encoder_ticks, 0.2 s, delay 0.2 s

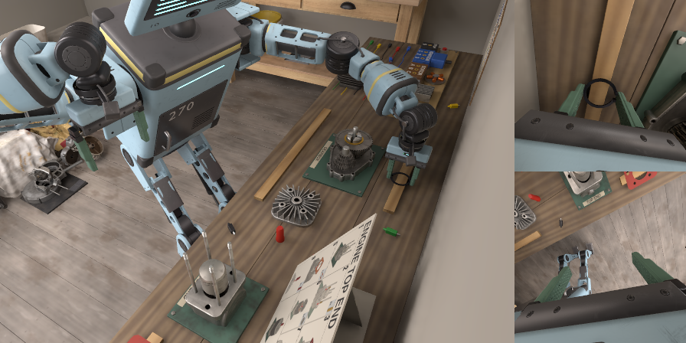R joints 14 111 51 124 -52 106 -129, 319 -343 345, 0 0 -100, 0 -100 0, 110. L joints 117 26 -108 47 -78 75 -58, 668 297 20, -1 0 -100, -98 -21 0, 57. Torso joints 389. Base. Camera 943 -574 800, -53 52 -67, 73 68 -5
2211,3306,2632,3459,1460,3252,584,110,3374,2340,815,2584,1160,2907,1393,57,389,0,0,2048

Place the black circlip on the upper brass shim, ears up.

2212,3306,2632,3459,1460,3253,584,110,3389,2349,817,2603,1160,2918,1402,42,389,0,0,2048
